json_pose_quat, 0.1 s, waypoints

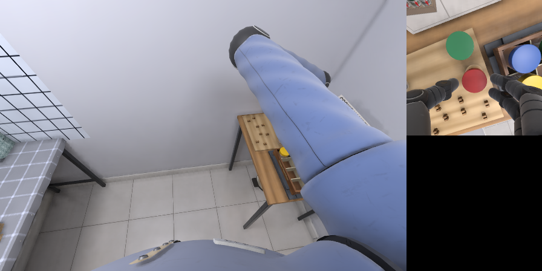R 753 -510 95, 0 0 -100, -95 31 0, 59, tips 0 -41 176, 15 40 178, -15 40 178. Base. Camera 133 -6 890, 61 -1 -79, -2 -100 0
{"arm": {"position": [0.753, -0.510, 0.095], "rotation": [0.001, 0.587, -0.810, 0.001], "gripper": 0.059, "thumb": [0.000, -0.041, 0.176], "index": [0.015, 0.040, 0.178], "middle": [-0.015, 0.040, 0.178]}, "base": [0.000, 0.000, 0.000]}

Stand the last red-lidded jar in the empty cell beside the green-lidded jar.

{"arm": {"position": [0.754, -0.512, 0.075], "rotation": [0.002, 0.588, -0.809, 0.001], "gripper": 0.062, "thumb": [0.000, -0.043, 0.176], "index": [0.015, 0.042, 0.178], "middle": [-0.015, 0.042, 0.178]}, "base": [0.000, 0.001, 0.000]}
